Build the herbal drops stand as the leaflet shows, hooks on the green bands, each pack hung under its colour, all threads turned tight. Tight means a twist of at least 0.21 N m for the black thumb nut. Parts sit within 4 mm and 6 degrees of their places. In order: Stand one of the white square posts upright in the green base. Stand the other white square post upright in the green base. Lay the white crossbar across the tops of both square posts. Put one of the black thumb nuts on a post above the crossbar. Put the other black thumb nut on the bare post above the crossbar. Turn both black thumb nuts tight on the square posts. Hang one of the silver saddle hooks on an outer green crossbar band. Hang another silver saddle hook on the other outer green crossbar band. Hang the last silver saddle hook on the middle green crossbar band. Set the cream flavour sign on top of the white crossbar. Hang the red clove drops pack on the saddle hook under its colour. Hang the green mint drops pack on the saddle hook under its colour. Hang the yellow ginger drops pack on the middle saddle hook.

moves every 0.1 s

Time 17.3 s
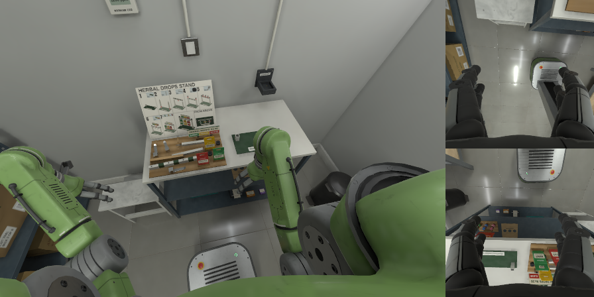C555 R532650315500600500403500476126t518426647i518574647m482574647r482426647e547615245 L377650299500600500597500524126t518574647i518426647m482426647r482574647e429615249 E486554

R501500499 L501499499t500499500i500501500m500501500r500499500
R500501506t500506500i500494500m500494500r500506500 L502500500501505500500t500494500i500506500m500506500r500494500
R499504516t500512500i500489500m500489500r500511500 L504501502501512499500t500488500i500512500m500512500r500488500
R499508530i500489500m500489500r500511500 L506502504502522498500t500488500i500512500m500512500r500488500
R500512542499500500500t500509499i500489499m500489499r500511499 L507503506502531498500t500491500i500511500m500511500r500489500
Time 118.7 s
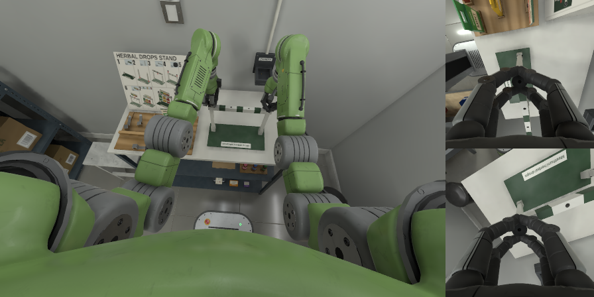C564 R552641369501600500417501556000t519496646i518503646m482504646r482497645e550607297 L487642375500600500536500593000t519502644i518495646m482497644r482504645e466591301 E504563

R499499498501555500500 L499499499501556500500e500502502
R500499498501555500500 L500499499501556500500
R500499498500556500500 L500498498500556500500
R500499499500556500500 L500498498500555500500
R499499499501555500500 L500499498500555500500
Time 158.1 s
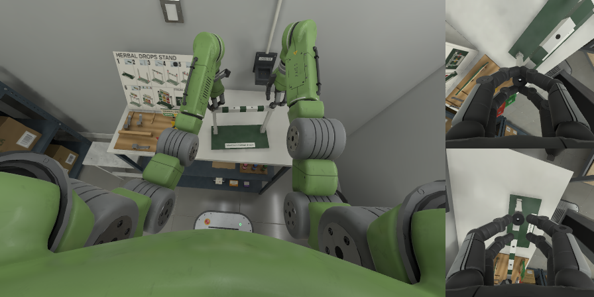C564 R554634371500600500527500404022t519481647i518519646m482519646r482481647e552583294 L490641370500600500566500425000t519505645i518494645m482492645r482503645e468606301 E504563

R500499500500462500500
R500499499500462500500
R501500499500462500500
R501499499500461500500
R501499499500462500500
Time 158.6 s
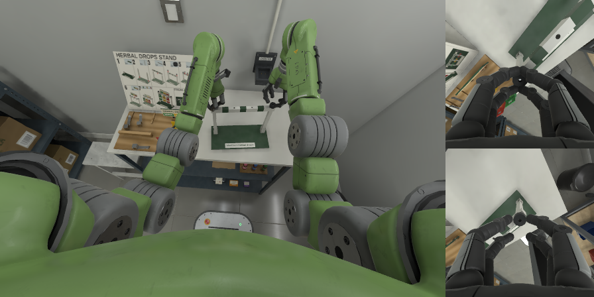C564 R555634372500600500578500438022t519481647i518519646m482519646r482481647e552581295 L490641370500600500566500425000t519505645i518494645m482492645r482503645e468606301 E504563

R500499499501463500500
R500499499501469500500
R500499499500477500500 Li500517491m500518491r500484491
R500499499500485500500 Li500516492m500516492r500485492
hold
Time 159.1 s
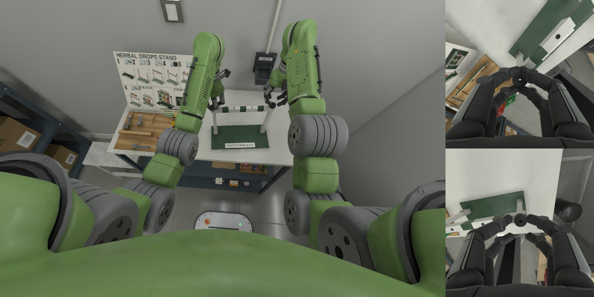C564 R555634372500600500600500490022t519481647i518519646m482519646r482481647e552581295 L490641370500600500566500425000t519505645i518494645m482492645r482503645e468606301 E504563

hold
Lt499487493i500519490m500519490r500483490
Lt499485492i500521488m500521488r500480488
R500500498500496500500e500504503 Li500520489m500520489r500481489
R500502498500488500500e500509504 Lt499489494i500516492m500516492r500485492e500499502
R500503498500482500500 Lt499488494i500517491m500518491r500484491
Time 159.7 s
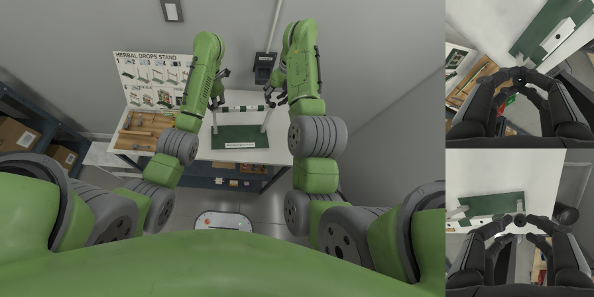C564 R555634372500600500600500499022t519481647i518519646m482519646r482481647e552582295 L490640370500600500566500425000t519505645i518494645m482492645r482503645e468605301 E504563

R500503499500479500500 Lt499486492i500520489m500520489r500482489
R500503499500478500500 Lt499484491i500522487m500523487r500479487
R499504498500478500500 Lt499483491i500524487m500524487r500478487
R499505498500483500500
R499508498500490500500
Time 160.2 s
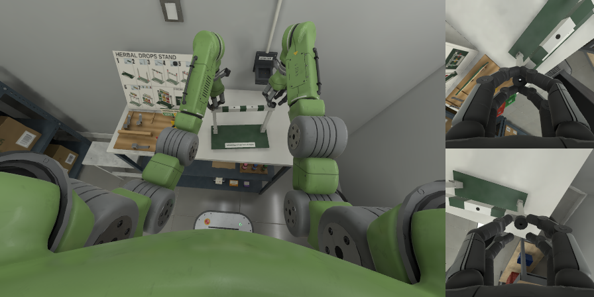C564 R555636372500600500594500535022t519481647i518519646m482519646r482481647e552582295 L490640370500600500566500425000t519505645i518495645m482493645r482503644e468605301 E504563

R500509499 Li500524486
R500509499500499500500
R500507499t500505500i500496500m500496500r500505500
Lt500488494i500516492m500516492r500488494
Rt500505500i500495500m500496500r500505500 Lm500515492
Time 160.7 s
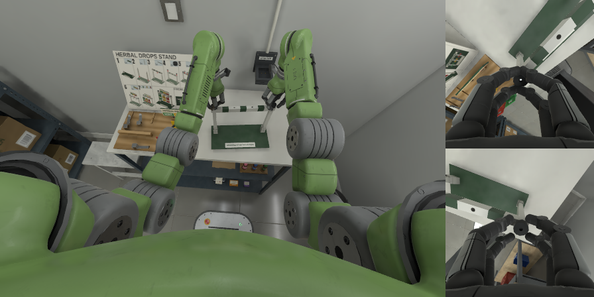C564 R555640372500600499592500539018t519483647i518517646m482517646r482483647e552584295 L490640371500600500566500425000t519505646i518495645m482494645r482500643e468605301 E504563

Rt500505500i500495500m500495500r500506500
R500499498t500505500i500495500r500505500 Lm500516492
Rt500505500i500495500m500496500r500506500
Rt500505500i500495500m500495500r500506500
Rt500505500i500495500m500499500r500506500 Lt499486493i500519490m500519490r500486492
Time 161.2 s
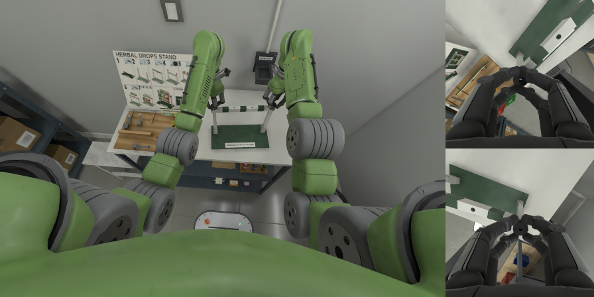C564 R555640372500600500592500539004t519491647i518511647m482512647r482490647e552584295 L490640371500600500566500425000t519505646i518495645m482493645r482500643e468605302 E504563

Rt500504500i500494500m500501500r500501500 Lt499484491i500522487m500521488r500484490
Rt500501499i500497499m500497499r500504498 Lt499482490i500524485m500524486r500481488
Rt500507496i500488494m500486494r500514493 Lt499485492i500521488m500520489r500485491
Rt500513493i500481489m500478490r500522489 Lt499488494i500517492m500516492r500489494
Ri500481490m500479490r500521489 Lt499486493i500519490m500519490r500486492
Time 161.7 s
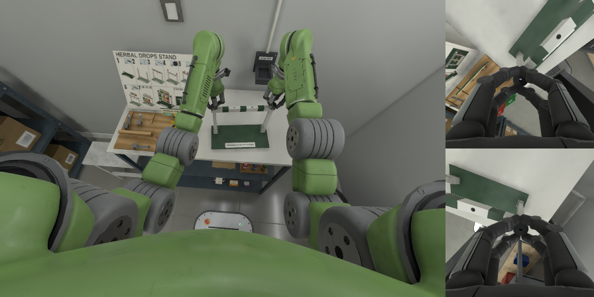C564 R555640372500600500592500539000t519495646i518507646m482509646r482495646e552584295 L490640371500600500566500425000t519505646i518495645m482493645r482499643e468605301 E504563

Lt499484491i500522487m500521488r500484490
Rt499512494r500517491 Lt499482490i500524485m500524486r500481488
hold
hold
Li500524486
hold
R500498499
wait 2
R500498499500522500500 L500500499500523500500m500523487r500482489
R500498499500544500500t499511494r500516491 L500500499500545500500t499483491i500523487
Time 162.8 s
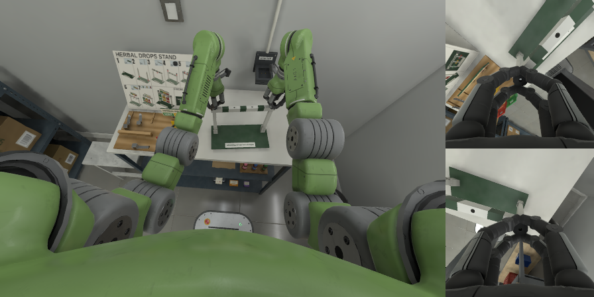C564 R555640372500600500593500536000t519496646i518507646m482508646r482497645e552585295 L490640371500600500564500423000t519505646i518495645m482493645r482500643e468604301 E504563

R501498498500554499500t499512494r500517491e500525506 L501500498500555500500m500522488r500482490e499486496
R500498498500555499500t499514493i500480489m500479490r500519489 L500500498501556500500
R500499498500555500500t499515492i500478488m500477488r500521488 L500500498500556500500t499490494i500521488m500520489r500483491
R500498499500555500500t499511495i500484492m500484492r500515492 L500501498500555500500t499490494i500524486m500522487r500480489
R500499499500555500500t499512494i500482491m500481491r500517491 L500501499500555500500m500521488
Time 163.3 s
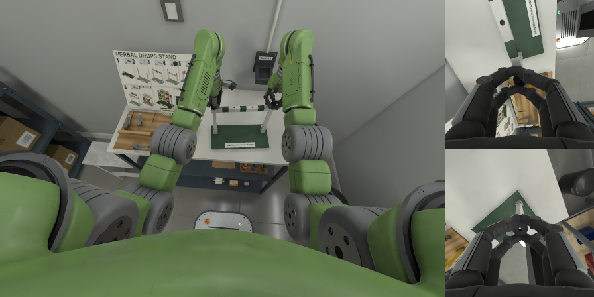C564 R555640372500600499582500443000t519495646i518506646m482508646r482497645e552594297 L490639371500600500471500404000t519499643i518492647m482494645r482501644e468598300 E504563

R500499499500555500500t499513493i500481490m500480490r500518490 L500501499500556500500
R500499499500555500500 L500502498499556500500t499492496r500481489e499489500
R500499499500555499500t500515492i500479488m500478488r500520488 L499502498500556500500
R500498499500555499500t500516492i500478488m500477488r500521488e500504504 L499501498500556500500r500482490e499496499
R500498499500555500500 L499501498500556500500e500492500
